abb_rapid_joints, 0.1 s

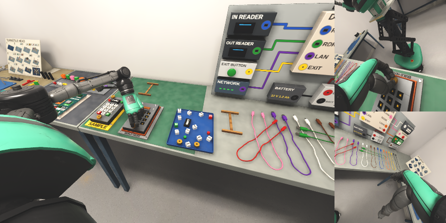R joints 118 106 -67 134 -89 103 -137, 289 -400 362, -1 1 -100, 94 -34 -1, 96, tips 15 -12 123, 21 106 124, 4 106 125, -13 107 122, -28 104 102. L joints 59 71 -63 72 114 -101 -120, 392 437 57, -1 0 -100, 50 87 -1, 6, tips 17 -38 122, 24 -58 124, 6 -60 125, -10 -42 58, -22 -41 52. Torso joints 321. Base. Camera 97 45 505, 64 43 -64, 54 -84 -3
T_ROB_R: MoveAbsJ [118.0,106.2,-67.2,133.8,-89.0,103.0,-136.9], vmax, fine, tool0;
T_ROB_R: g_MoveTo 96.0;
T_ROB_R: Set_thumb [15.0,-12.0,123.1];
T_ROB_R: Set_index [21.1,105.7,124.2];
T_ROB_R: Set_middle [4.0,106.3,125.3];
T_ROB_R: Set_ring [-12.5,106.7,121.6];
T_ROB_R: Set_little [-28.1,104.4,102.2];
T_ROB_L: MoveAbsJ [59.2,70.5,-63.3,71.6,113.6,-101.0,-120.2], vmax, fine, tool0;
T_ROB_L: g_MoveTo 5.6;
T_ROB_L: Set_thumb [16.6,-38.2,122.5];
T_ROB_L: Set_index [23.6,-58.1,123.8];
T_ROB_L: Set_middle [6.4,-59.6,124.6];
T_ROB_L: Set_ring [-10.1,-42.2,57.6];
T_ROB_L: Set_little [-21.6,-40.9,52.4];
Set_torso [320.8];
Set_base [0.0,0.0,0.0];

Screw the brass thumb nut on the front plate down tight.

T_ROB_R: MoveAbsJ [118.1,106.2,-67.2,133.8,-88.9,103.1,-136.8], vmax, fine, tool0;
T_ROB_L: MoveAbsJ [54.7,77.0,-61.4,77.0,120.0,-89.5,-106.2], vmax, fine, tool0;
T_ROB_L: g_MoveTo 24.9;
T_ROB_L: Set_thumb [15.0,-25.2,124.5];
T_ROB_L: Set_index [23.6,-68.1,125.8];
T_ROB_L: Set_middle [6.4,-68.3,125.6];
T_ROB_L: Set_ring [-10.1,-40.8,62.6];
T_ROB_L: Set_little [-21.6,-39.8,57.0];
Set_base [0.0,0.1,0.0];
